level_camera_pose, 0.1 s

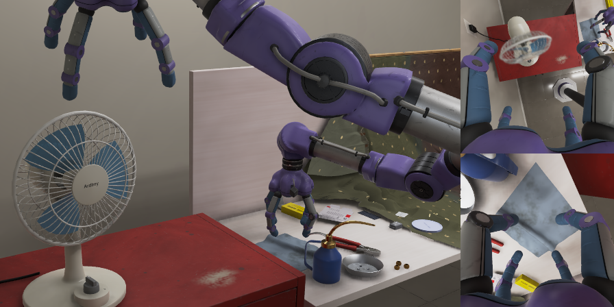R 192 693 1660, 0 100 0, -67 0 74, 108, tips 0 -63 179, 63 0 179, 0 64 179, -64 0 179. L -198 121 985, -9 92 39, 37 -33 87, 195, tips 0 110 179, 110 0 179, 0 -110 179, -110 0 179. Camera 786, 1 27 96, 100 -2 0
R548673665500600500433500574108t500500500i500500500m500500500r500500500 L451530496491592539537467587195t500500500i500500500m500500500r500500500

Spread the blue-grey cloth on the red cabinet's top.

R548675665500600500433500574114t500494500i506500500m500506500r494500500
